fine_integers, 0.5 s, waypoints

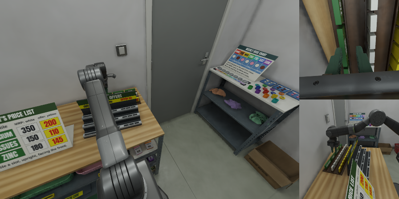R 819 -30 101, 5 3 -100, -99 13 -5, 26. Base. Camera -89 -34 734, 68 -31 -66, -41 -91 0
81937,-2986,10074,-20324,23161,-223,2567,0,0,0

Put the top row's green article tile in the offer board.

84797,5740,8920,-20262,22889,-298,2567,-4,3,-1
